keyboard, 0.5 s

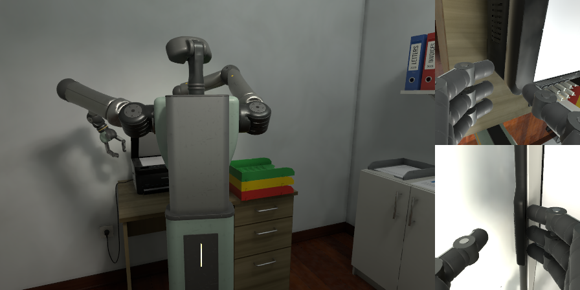R -288 210 1674, -30 61 73, 23 79 -57, 39, tips 0 -30 145, 23 28 147, 0 27 146, -23 27 147. L -558 336 1533, 46 87 18, 81 -50 32, 29, tips 0 25 145, 23 -22 147, 0 -22 147, -23 -22 147. Base. Camera 582, 0 19 98, 100 1 0

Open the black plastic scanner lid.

R> a36 r43 w87 i6 j2 x1 middle 0 2 0 ring 0 0 -1
